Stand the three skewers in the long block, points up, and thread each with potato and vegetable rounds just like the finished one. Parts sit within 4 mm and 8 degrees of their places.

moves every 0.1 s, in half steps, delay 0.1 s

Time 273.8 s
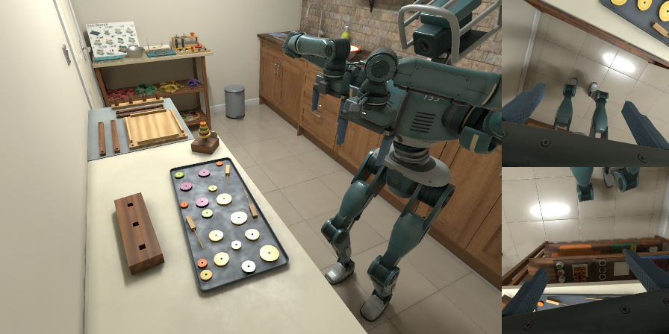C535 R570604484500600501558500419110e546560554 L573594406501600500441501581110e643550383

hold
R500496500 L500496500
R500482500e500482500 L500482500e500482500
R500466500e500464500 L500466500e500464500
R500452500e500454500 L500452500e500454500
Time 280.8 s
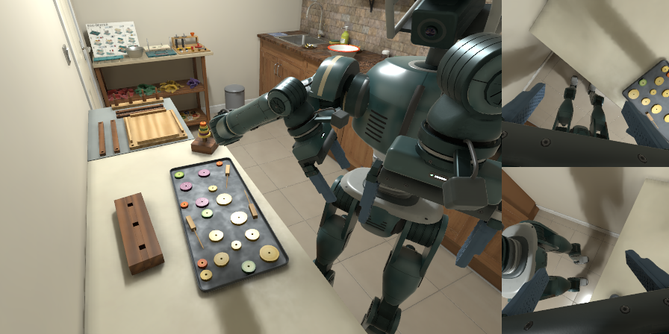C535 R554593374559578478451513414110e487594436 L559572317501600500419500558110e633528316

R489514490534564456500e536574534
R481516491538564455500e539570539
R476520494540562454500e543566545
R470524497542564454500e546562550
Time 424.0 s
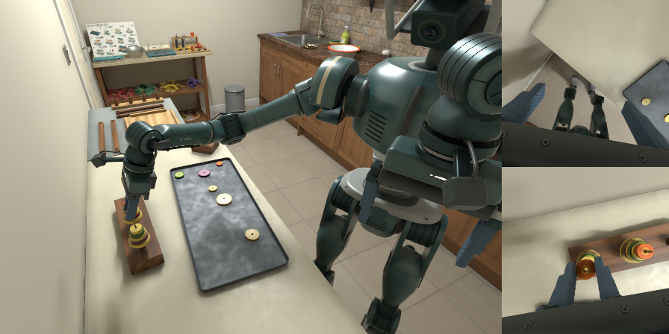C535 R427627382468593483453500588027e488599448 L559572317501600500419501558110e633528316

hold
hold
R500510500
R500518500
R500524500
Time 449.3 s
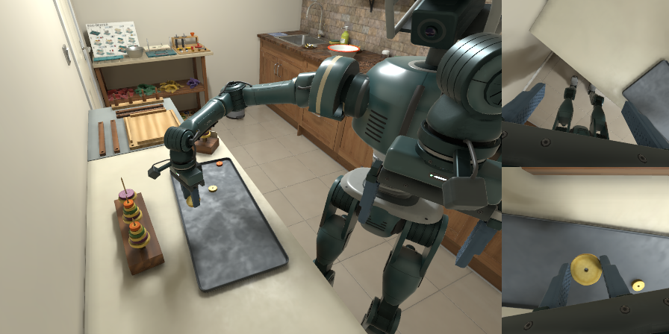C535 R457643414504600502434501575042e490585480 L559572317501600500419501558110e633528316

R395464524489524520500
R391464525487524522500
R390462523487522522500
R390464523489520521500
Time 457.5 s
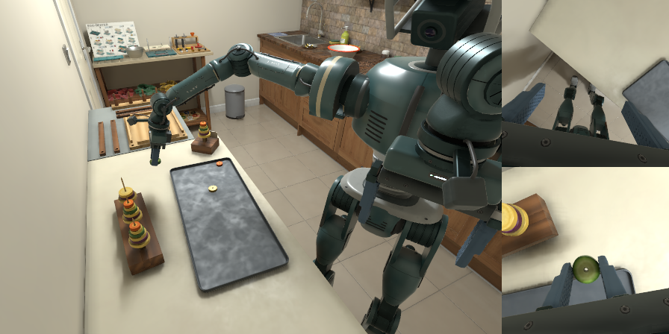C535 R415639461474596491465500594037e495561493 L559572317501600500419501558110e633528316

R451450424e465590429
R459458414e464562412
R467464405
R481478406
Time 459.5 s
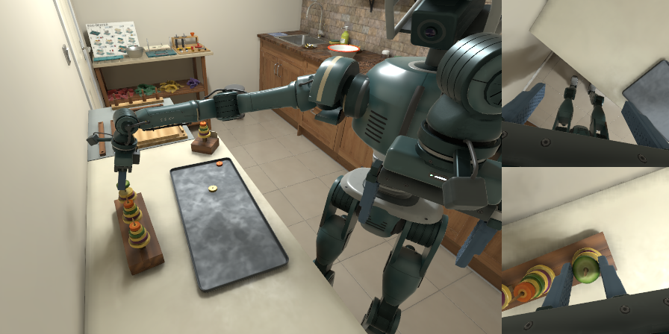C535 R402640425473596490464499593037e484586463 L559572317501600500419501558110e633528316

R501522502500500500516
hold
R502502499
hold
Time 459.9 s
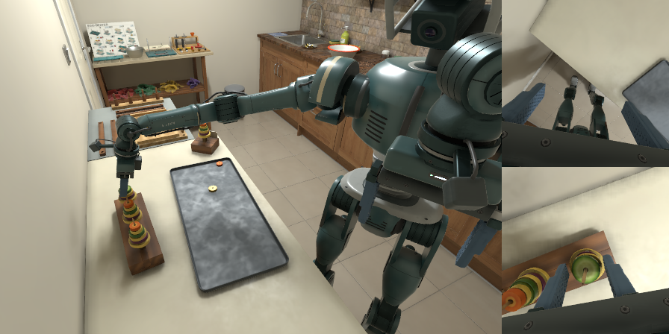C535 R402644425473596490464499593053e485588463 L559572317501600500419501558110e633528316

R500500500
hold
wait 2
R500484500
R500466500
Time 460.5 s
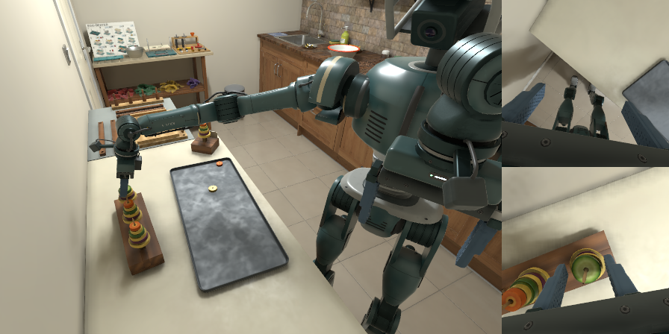C535 R402644425473596490464499593053e485588463 L559572317501600500419501558110e633528316

R504438501
R513422503500502500500
R539438506499504502500
R565470510499508502500
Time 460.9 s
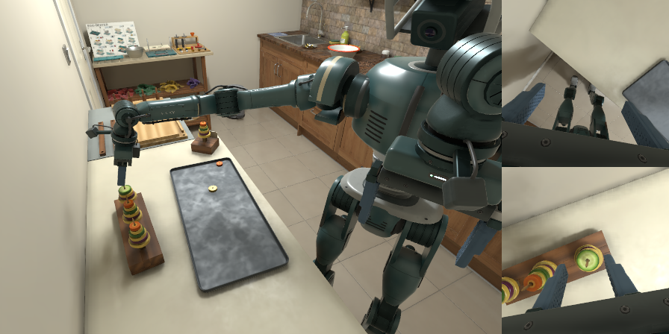C535 R404631425473596490465499594053e485584466 L559572317501600500419501558110e633528316

R586506512499508502500
R597528514499510502490
R602540517499510502500
R602542525499510502500
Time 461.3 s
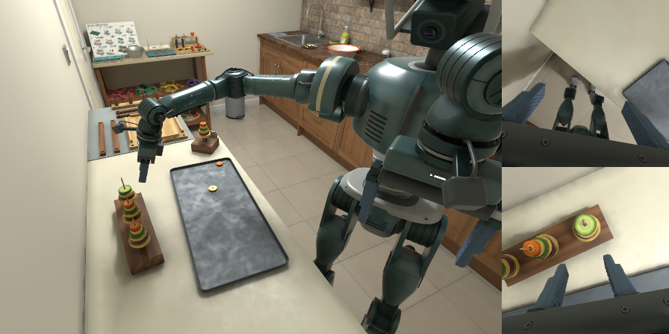C535 R422633429469595492472499596047e490575485 L559572317501600500419501558110e633528316

R598542534498510501500
R596544543498510501500
R592542550498512501500
R588540558499512502500
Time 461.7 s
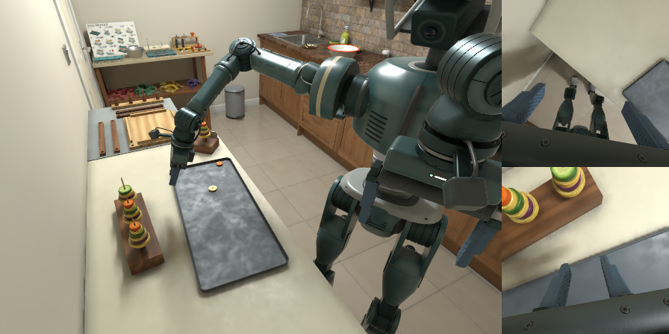C535 R443641437467594493479500598043e497555494 L559572317501600500419501558110e633528316

R581540565499510502500
R576540569499510502500
R569538566499510502500
R561536560501508502500
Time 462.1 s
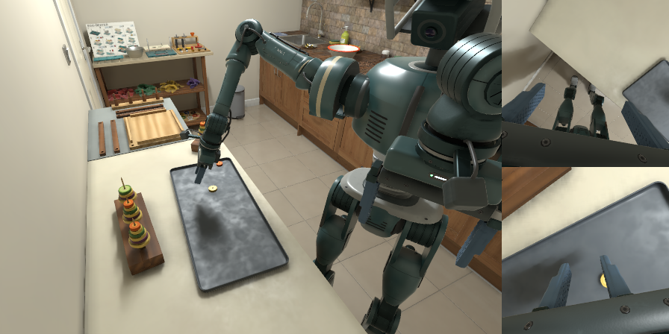C535 R460649450465593495487500599043e503542497 L559572317501600500419501558110e633528316

R542536541500506500500
R520532522500504500500
R506522507
hold
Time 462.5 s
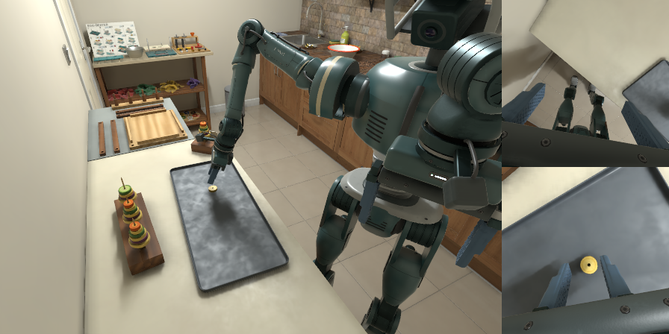C535 R468656458464593496491500600043e505542499 L559572317501600500419501558110e633528316

hold
hold
R500510500
R498522501
R499538502
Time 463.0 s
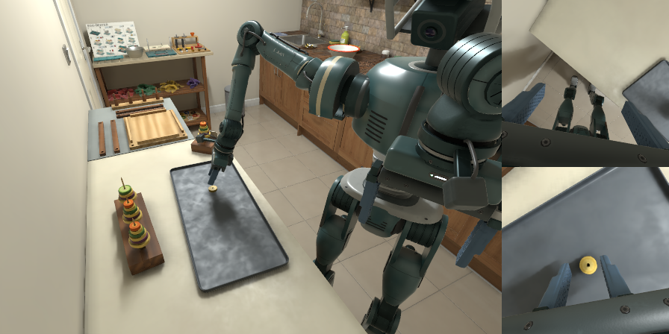C535 R468657458464593497491500600043e504544499 L559572317501600500419500558110e633528316

R501548502500500500497
R500542500
R500528500500500500497
R500512500500500500497
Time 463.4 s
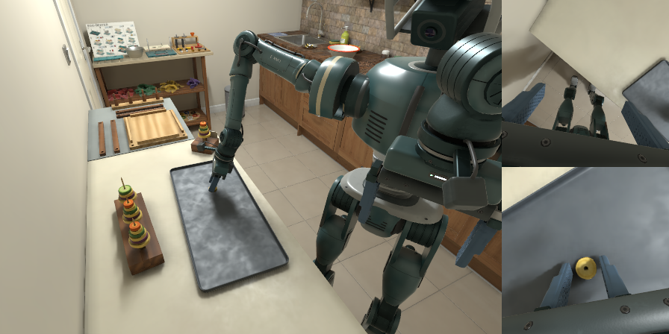C535 R468666458464593497491500600040e501551498 L559572317501600500419501558110e633528316

R500504500500500500497
R500500500500500500497
R500500500500500500497
R500498500500500500497
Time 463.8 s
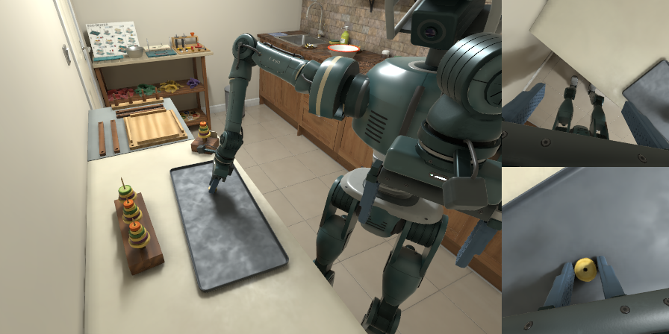C535 R468667458464593497491500600034e500552498 L559572317501600500419501558110e633528316

R500498500500500500497
hold
hold
hold
R500486500
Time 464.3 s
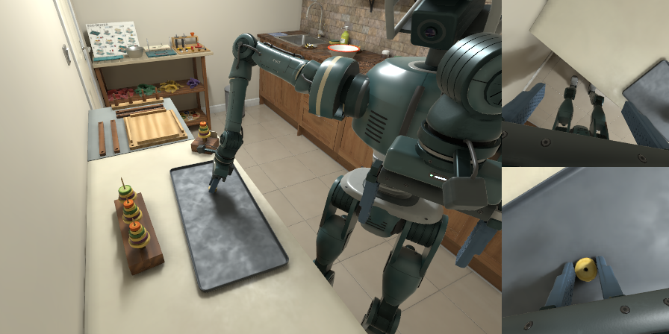C535 R468667458464593497491500600031e500552498 L559572317501600500419501558110e633528316

R498468499
R487444499
R474428496
R447432493
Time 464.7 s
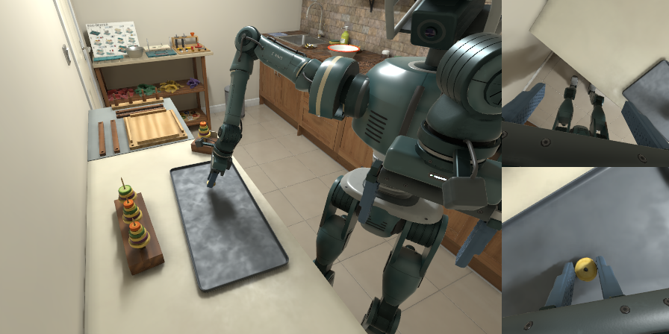C535 R466659458464593497491500600031e503547499 L559572317501600500419501558110e633528316

R421448490
R405458486
R402460482
R405460478
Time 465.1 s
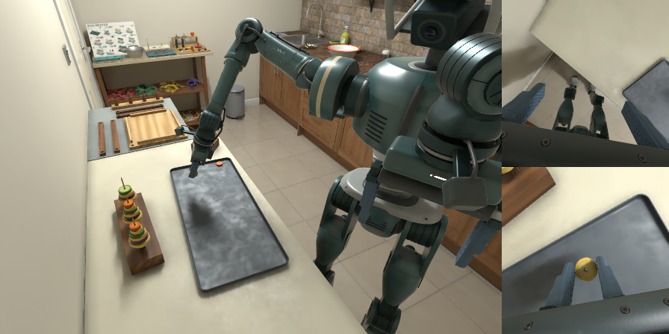C535 R449648455464593497491500600031e503541497 L559572317501600500419501558110e633528316

R408460473
R410460464
R412460457
R418460449
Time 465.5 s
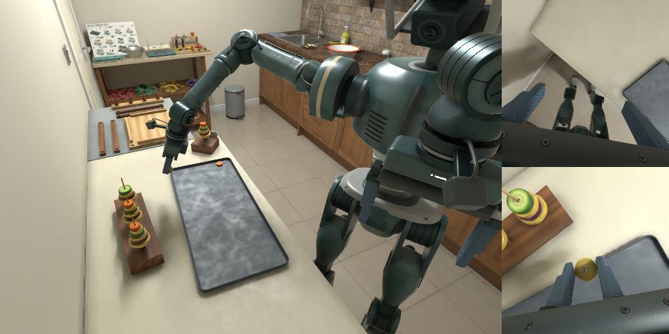C535 R429639449464593497491500600031e499549495 L559572317501600500419501558110e633528316

R421460442501500502500
R424460439
R428464438
R434466439
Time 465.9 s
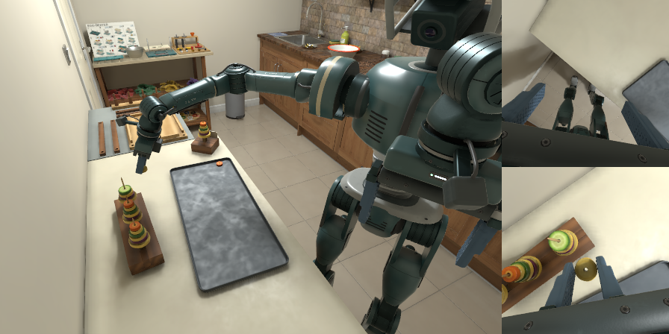C535 R413631436464593496490500600031e492573488 L559572317501600500419501558110e633528316

R445470442
R463482460
R480498478
R490504494
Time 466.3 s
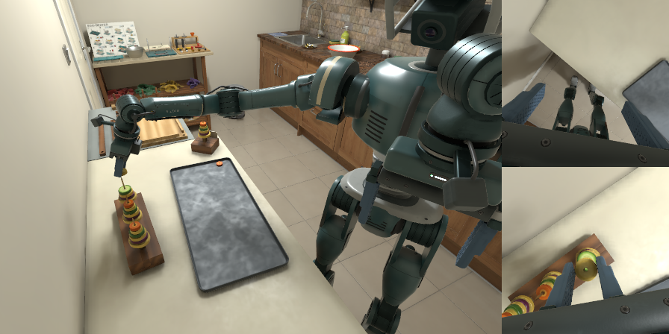C535 R403627426464593497490500599031e486586469 L559572317501600500419501558110e633528316

hold
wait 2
R500500500
hold
R498504501
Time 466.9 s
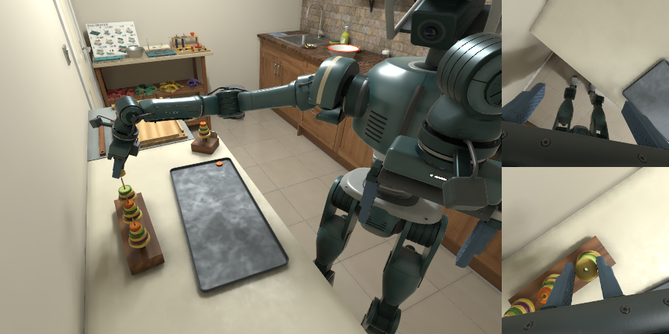C535 R402627425463593497490499599031e485586467 L559572317501600500419501558110e633528316

R498510501
R498518501
R500520500
R500524500
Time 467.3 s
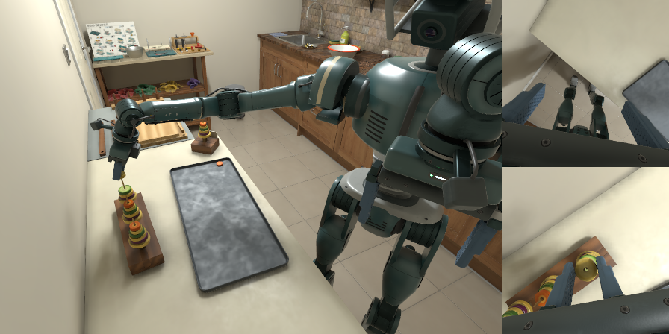C535 R402630426463593497490499599031e486587467 L559572317501600500419501558110e633528316

R500528500
R500536500
R500542500
R500538500
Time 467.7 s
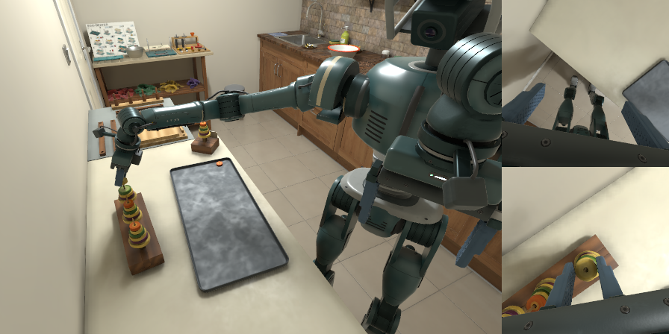C535 R402636426463593497490499599031e486589467 L559572317501600500419501558110e633528316

R500526500
R500512500500500500513
R500504500
hold
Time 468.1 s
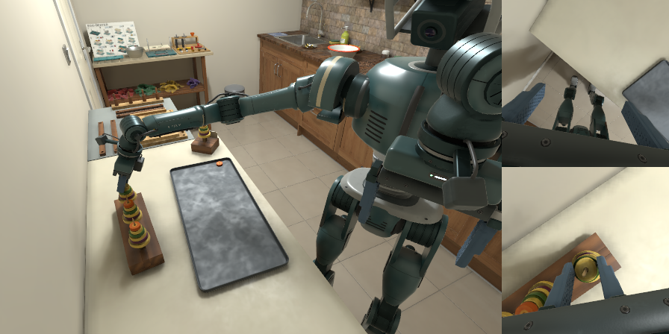C535 R402641426463593497490499599037e487591466 L559572317501600500419501558110e633528316

hold
hold
hold
R500484500
R502466501
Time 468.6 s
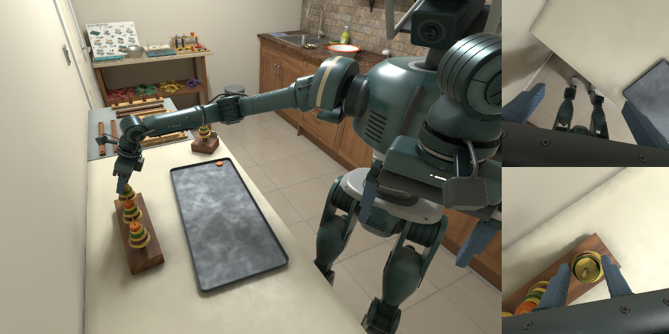C535 R402641426463593497490499599044e487591466 L559572317501600500419501558110e633528316

R507442504500502500500
R517430510500504500500
R538448527500510500500
R561482544500516500492
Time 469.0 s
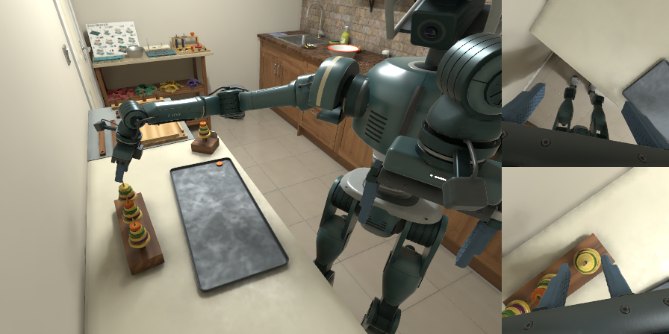C535 R404629427463593498492500600044e486587470 L559572317501600500419501558110e633528316

R576510554500522500500
R585522556500522500500
R591528556499522498500
R592532558499524498500e533346533
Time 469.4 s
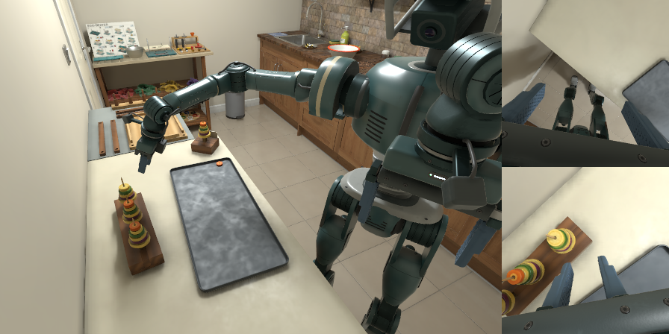C535 R421631439462593504507499600036e492571489 L559572317501600500419501558110e633528316

R588534566498526499500e533382516
R583534571498526499500
R581532578499524498500
R577530579499524498500
